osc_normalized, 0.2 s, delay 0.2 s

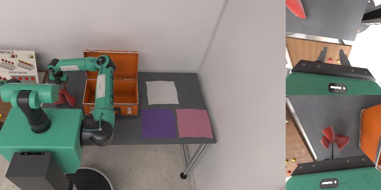R 578 97 165, 1 0 -100, -1 -100 0, 2. L 366 263 190, -1 -1 -100, -100 1 1, 42. Base. Camera -436 -363 1329, 64 -8 -77, -3 -100 8

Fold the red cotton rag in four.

[-0.088, 0.000, 0.043, 0.000, 0.000, 0.000, 1.00, 0.000, 0.000, 0.000, 0.000, 0.000, 0.000, 0.24, 0.000, 0.000, 0.000]
